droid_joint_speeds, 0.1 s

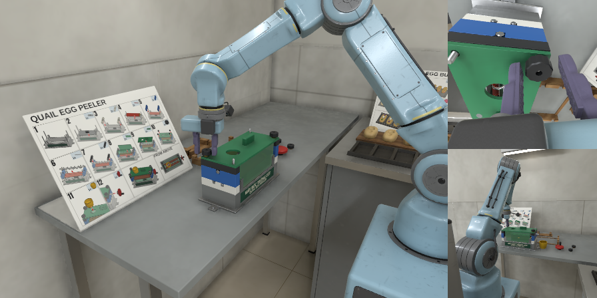R joints 8 35 34 96 -41 66 -94, 570 129 152, 1 -1 -100, 94 33 0, 36. Torso joints 586. Base. Camera 109 755 474, 52 -77 -38, -83 -56 0

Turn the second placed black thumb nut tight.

[0.28, 0.10, 0.37, -0.02, -0.29, 0.10, -1.76, 0.50, 0.000, 0.000, 0.000, 0.00]
